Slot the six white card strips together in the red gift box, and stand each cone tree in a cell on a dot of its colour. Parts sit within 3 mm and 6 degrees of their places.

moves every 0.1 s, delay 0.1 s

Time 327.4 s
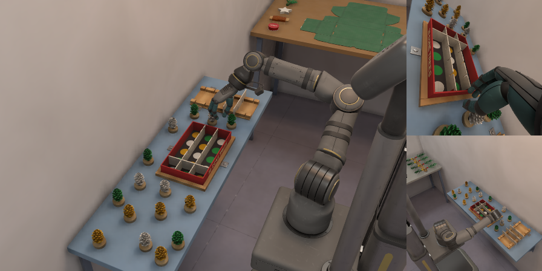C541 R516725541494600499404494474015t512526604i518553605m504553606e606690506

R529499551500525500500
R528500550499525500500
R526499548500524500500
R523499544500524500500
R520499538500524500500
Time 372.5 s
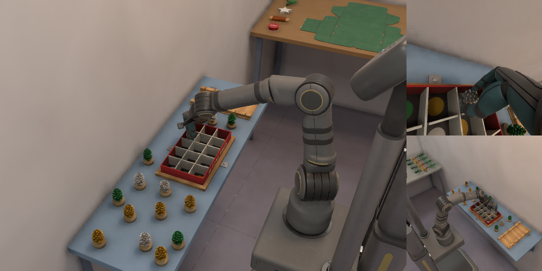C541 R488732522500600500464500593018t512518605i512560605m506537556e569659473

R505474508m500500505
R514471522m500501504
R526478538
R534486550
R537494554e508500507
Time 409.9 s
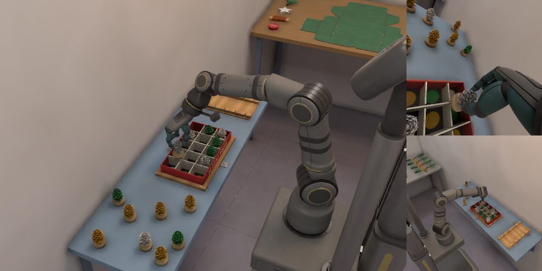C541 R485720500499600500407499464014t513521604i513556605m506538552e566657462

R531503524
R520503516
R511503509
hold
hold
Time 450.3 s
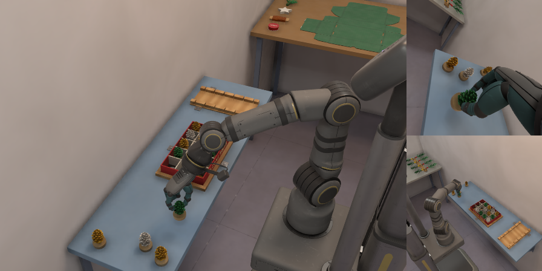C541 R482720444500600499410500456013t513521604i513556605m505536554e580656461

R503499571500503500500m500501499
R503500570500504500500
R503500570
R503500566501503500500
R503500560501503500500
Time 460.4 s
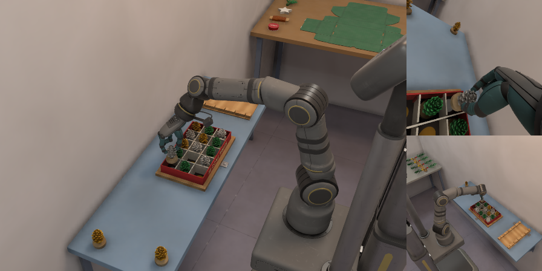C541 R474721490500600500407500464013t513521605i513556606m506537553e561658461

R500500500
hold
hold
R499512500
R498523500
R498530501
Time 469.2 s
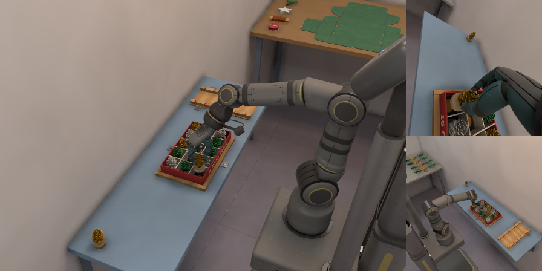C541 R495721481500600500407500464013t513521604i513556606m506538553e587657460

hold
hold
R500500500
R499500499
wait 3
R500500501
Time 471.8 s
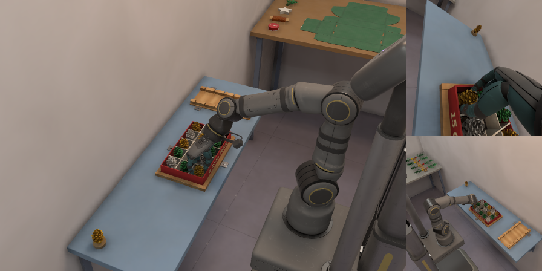C541 R495733480500600500407500464018t512518604i512560606m506537555e583657460

R500484501t500497500i500503500m500500505
R494472496
R485464488500501500500m499500503
R472466476500502500500
R460475465
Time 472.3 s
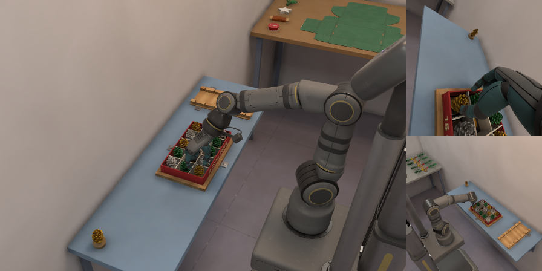C541 R492724478500600500406500465022t512515604i512563606m505537561e584657460

R452486458500502500500m500500501
R448494455500503500500
R447498453
R446499453500503501500
R446500453
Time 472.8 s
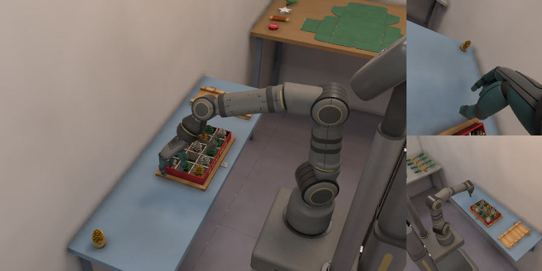C541 R472719461501600500405501468022t512515604i512564606m505537562e569657457

R446500453499502501500
R447501453499502501500
R447500453499503501500e453517480
R447501454500503501500
R446501454500503501500
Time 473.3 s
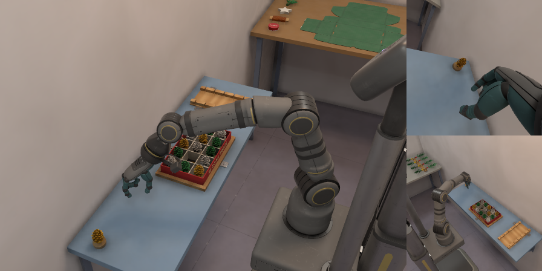C541 R450719441501600500404501472022t512515604i512564606m505537562e549662451

R449504457
R454508461500502501500
R464514470500502501500
R476519480500503501500
R486518489
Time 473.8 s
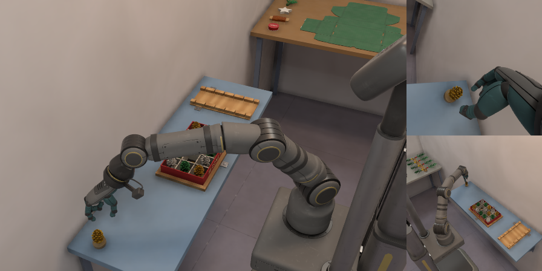C541 R430723423501600500403501475022t512515604i512564606m505537562e532676443

R494512496
hold
R500501501
hold
hold
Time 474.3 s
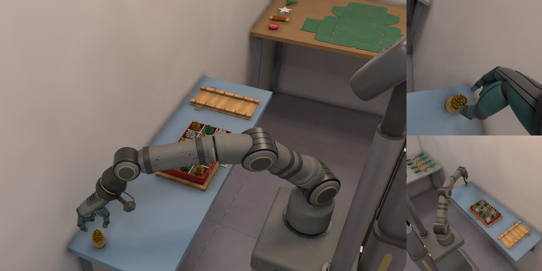C541 R428726422500600500403500476022t512515604i512564606m505537562e531678442

hold
hold
R501499502
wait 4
R501508501500493500500
R501516501500487500500
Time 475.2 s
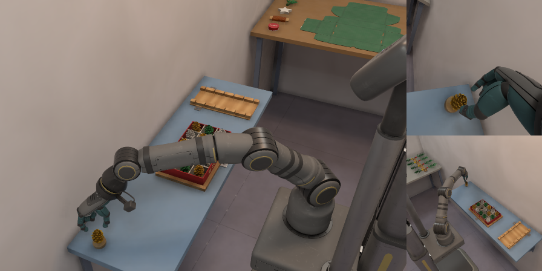C541 R429726422500600500403500475022t512515604i512564606m505537562e531677442

R501521501500487500500
R500519501t500503500i500496500
R500513500t500505500i500493500
R500507501
Rt500505500i500493499
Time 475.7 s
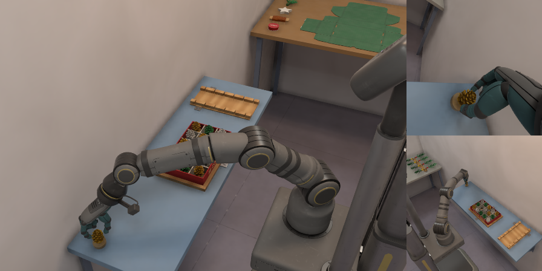C541 R428733422500600500407500464016t512519604i513558606m505537562e529678444

Rt500504500i500493500
Rt500502500i500495499
Rt501506499i502492498m500500498
Rt501511497i502488496m500500497
hold
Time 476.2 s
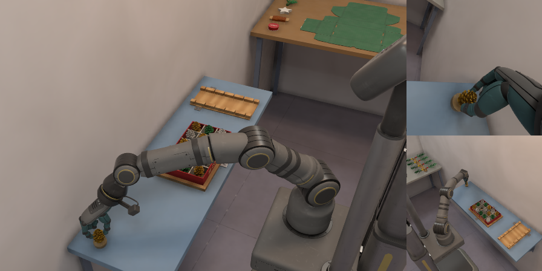C541 R429734422500600500407500464014t513519605i513555605m505537561e529678444

Rt501513497i501488497m500500497
Rm500500497
R501494501t501512497
R501485501m500500497
R504472505
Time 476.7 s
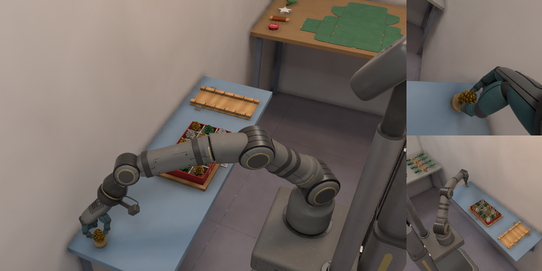C541 R429731422500600500407500464014t513520604i512555606m505537556e530678444

R509462511
R518458523m500500498
R528461535
R536470545
R541479551m500501498
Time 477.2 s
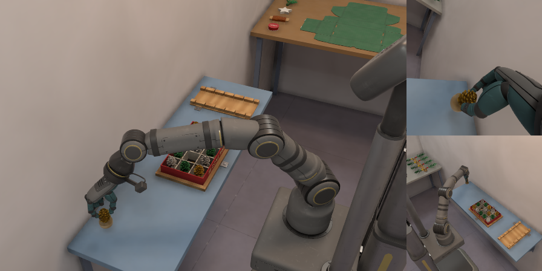C541 R436717432499600500407499464014t513520604i512555606m505537554e538669449

R544488554
R545494555
R545498555
R545499555
R545499555
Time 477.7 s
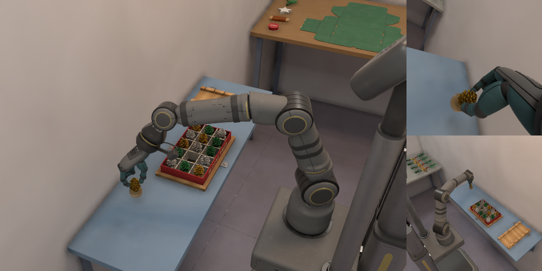C541 R455714454499600500407499464014t513520604i512555606m505538553e556660457

R545499555
R545500556
R544500555
R544500555
R544501554
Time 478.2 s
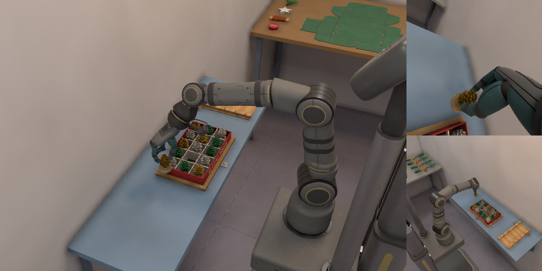C541 R474714477499600500407499464014t513520604i512555606m505538553e569657459

R542504551
R537509546
R529514536
R519519525
R511518513
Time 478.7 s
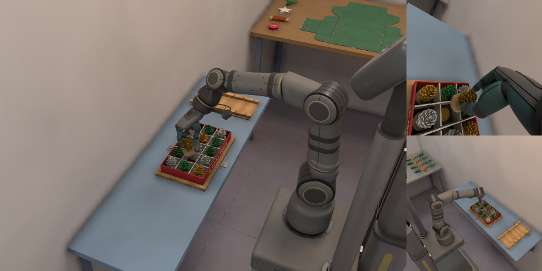C541 R488718495499600500407499464014t513520604i512555606m505538553e573656460

R504512506
hold
hold
hold
Rt500512498
hold
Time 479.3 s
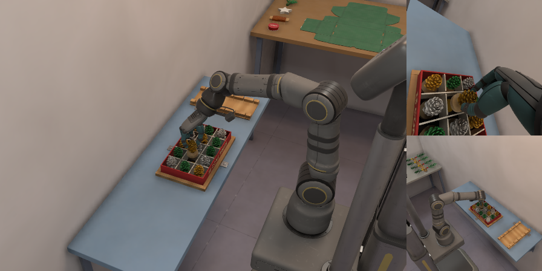C541 R489721496500600500407500464014t513520604i512555606m505538553e572656461

hold
R499500500
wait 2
R498504500
R497508499
R498517499
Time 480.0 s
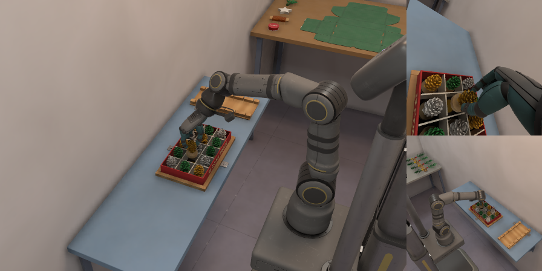C541 R489722496500600500407500464014t512520605i512555606m505538553e572656461

R499523499
R500525500
R500522501
R500516501
R500510501t500509498i501491498
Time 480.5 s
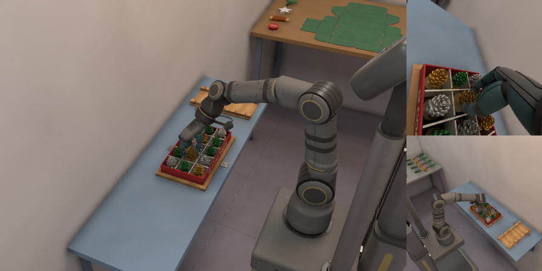C541 R488731495500600500407500464014t512520605i512555606m505538553e569657462

Rt500503499i501497499
R500502500t500499500i500501500
Rt500499500i500501500
Rt500498500i500502500
Rt500498500i500502500
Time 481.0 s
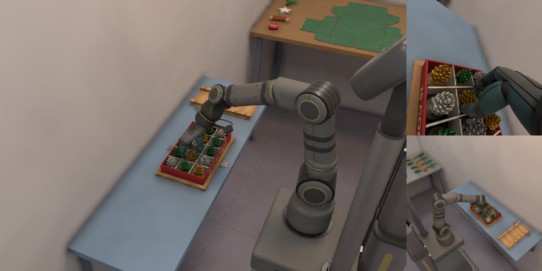C541 R489733495500600500407500464019t512517605i512559606m505538553e568657462

Rt500497500i500503500
Ri500503500m500500501
Rt500501500m500499504
R499495501t501502500m500499506
R500486501
R502475505t500496500i500505500m500500504
R506466513t500490500i500510500m500499503
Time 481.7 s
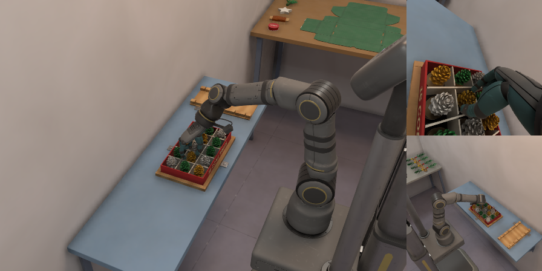C541 R489729496500600500407500464020t512517605i512562606m505537559e570657462

R512464526m500499503
R518466540m500500502
R522471551m500501502
R524476556
R525478558m500500501
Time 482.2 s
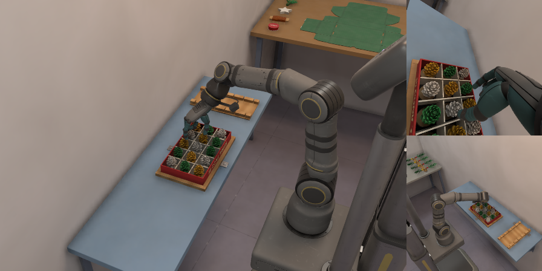C541 R495716509500600500407500464033t512508605i512571606m505537562e568657464

R526480557e475508520
R525481554
R522483548
R518486540
R514489532
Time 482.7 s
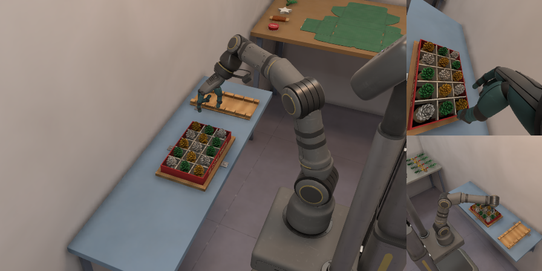C541 R505708531500600500407500464033t512508605i512571606m505537563e559661473

R509492522
R505496513
R502498505
hold
hold
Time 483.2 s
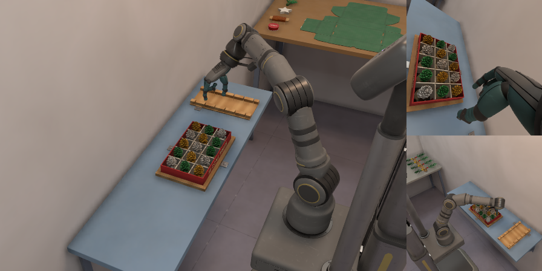C541 R508706539500600500407500464033t512508605i512571606m505537563e557663477

hold
hold
hold
hold
hold
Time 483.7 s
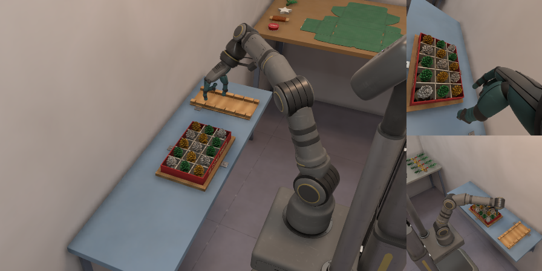C541 R508706539500600500407500464033t512508605i512571606m505537563e557663477

hold
hold
hold
hold
hold
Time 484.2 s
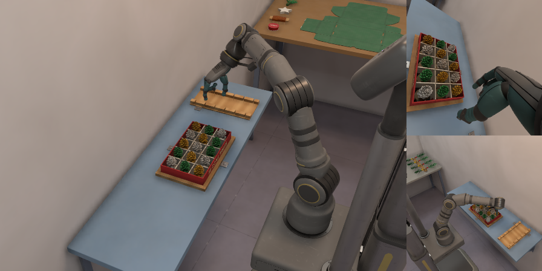C541 R508706538500600500407500464033t512508605i512571606m505537563e557663477

done
